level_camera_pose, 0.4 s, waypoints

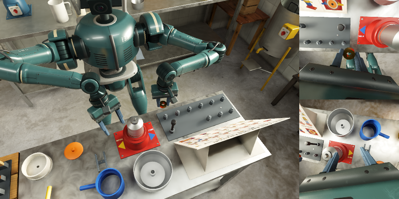R -137 680 380, 29 91 -30, -72 0 -69, 66. L 69 741 538, 1 100 1, -99 1 -15, 35. Base. Camera 926, 0 80 60, 100 -1 0
R466670345529591470428500431066 L517685385501600501401501485035 B500500500

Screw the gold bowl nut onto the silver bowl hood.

R453675328511594467404500471045 L497676376500600500420500440024
